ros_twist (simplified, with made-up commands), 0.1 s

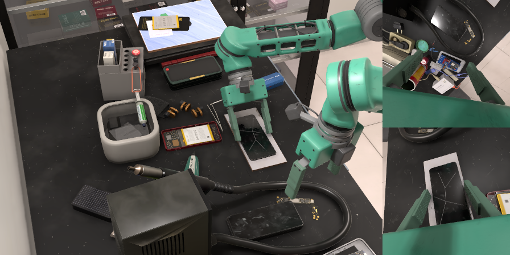R 324 -252 781, 24 67 -71, 94 -33 0, 76. L 467 54 1002, 7 -8 -99, -100 4 -7, 104. Base. Camera 1037 434 1807, -42 -56 -71, -79 61 -2

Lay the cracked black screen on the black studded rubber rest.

right_twist: {linear: {x: -0.001, y: 0.002, z: -0.018}, angular: {x: 0.00, y: 0.00, z: 0.00}}
right_gripper: {position: 0.073}
left_twist: {linear: {x: 0.000, y: 0.000, z: 0.000}, angular: {x: 0.00, y: 0.00, z: 0.00}}
left_gripper: {position: 0.104}
cmd_vel: {linear: {x: 0.000, y: 0.000}, angular: {z: 0.00}}
